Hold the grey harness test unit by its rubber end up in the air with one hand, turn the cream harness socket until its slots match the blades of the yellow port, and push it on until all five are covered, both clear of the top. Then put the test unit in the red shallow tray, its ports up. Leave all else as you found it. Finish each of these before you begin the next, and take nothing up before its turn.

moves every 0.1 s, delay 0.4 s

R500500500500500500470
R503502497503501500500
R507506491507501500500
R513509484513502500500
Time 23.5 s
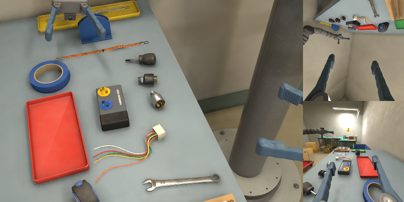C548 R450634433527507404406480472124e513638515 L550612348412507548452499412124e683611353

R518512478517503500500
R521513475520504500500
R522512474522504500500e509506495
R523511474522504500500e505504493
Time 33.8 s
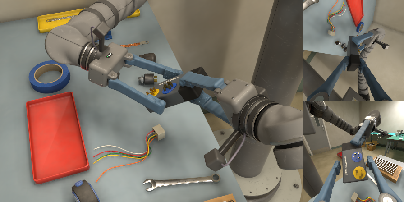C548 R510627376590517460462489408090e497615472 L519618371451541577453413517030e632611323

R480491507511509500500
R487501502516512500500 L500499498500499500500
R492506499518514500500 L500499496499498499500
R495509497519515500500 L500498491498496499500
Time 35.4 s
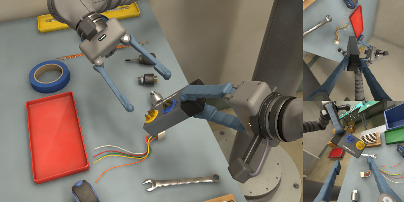C548 R499630377565549442424535445090e497621484 L518615358441552562446418517030e638603319

R500511498519515500500 L499495480495492498500
R500511499519515500500 L500495480495492498500e504491497
R500510499519515500500 L500495480495492498500e503492497
R500511499518514501500e492487492 L500495480495492498500
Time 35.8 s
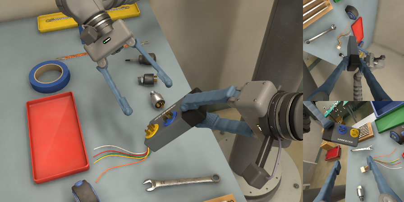C548 R498634377555562444417545467090e497621484 L518614351438558552441421517030e639598317

R500511499518514500500e489483492 L499496480494492498500
R499511500519514501500e486478492 L499495480494492498500
R499511500519514500500e487477490 L499496481495492497500
R500510500519514500500e487475488 L500495480495491497500
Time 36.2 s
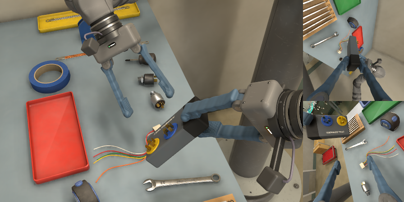C548 R498638376546574450413549493090e496619482 L518612345435562543437424515030e641595316

R500510500518514500500e490476486 L500495480495491497500
R500510501518514501500e490474485 L500495480495492498500
R501511501518514501500e494477482 L500495480495492498500
R501510501519514500500e495476480 L500496480495492498500
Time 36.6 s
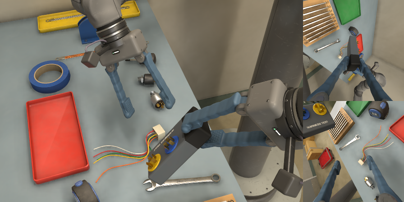C548 R498642376538584461414547519090e492613479 L518611338433567532433427514030e641592315

R501510501519514500500e497476477 L500495480494492498500
R501510501519515500500e500477476 L499495480494492498500
R501510502519515501500e504481475 L499494480495492498500
R501510502518514501500 L500495480495492498500
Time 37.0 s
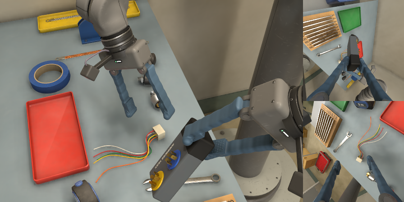C548 R498646376532591474419540543090e489605474 L518610331433571522430430511030e641589314

R502509502518514500500e508482473 L500495480495492497500
R502509502518514500500e509480472 L500496483495493498500
R501510502519514500500 L500496488497495498500
R501509503517513501500 L500497493498497499500
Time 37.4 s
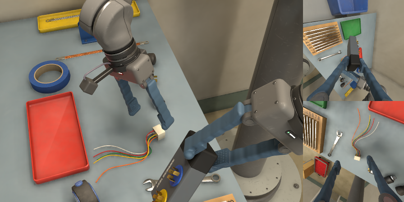C548 R499649376529595490429528564090e489597465 L518608324433574510427433509030e640586313

R501507502514511501500
R501504502509507501500
R500502501505504500500
hold
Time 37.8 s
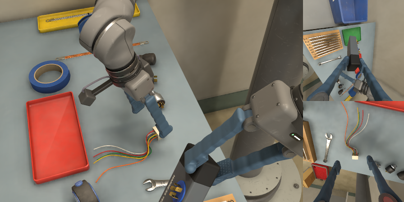C548 R499653377528596507441512580090e492591456 L518607318435576501424435506030e639585312

hold
hold
R502508500500500501460
R503517501
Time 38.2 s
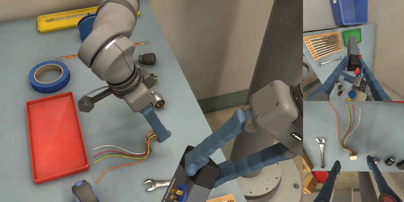C548 R500654378529594516449501586090e496588449 L518606317436577499423436506030e638585312

R504526502
R503529502
R503527502
R503522502
